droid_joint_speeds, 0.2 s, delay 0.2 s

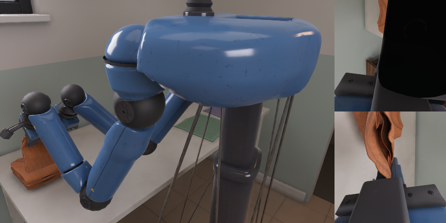R joints -43 30 109 -35 -114 -51, 540 53 1028, 57 -18 -80, 76 -24 60, 10. L joints -2 21 127 10 -111 -99, 574 161 1030, 57 -18 -80, -76 24 -60, 10. Torso joints 622. Base. Camera -184 642 1484, 39 -83 -40, -90 -43 2

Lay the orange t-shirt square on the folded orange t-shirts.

[-0.01, 0.00, -0.01, -0.01, 0.00, 0.00, 0.94, 0.01, 0.00, 0.00, 0.01, 0.00, 0.00, 0.95, 0.000, 0.018, -0.001, 0.01]
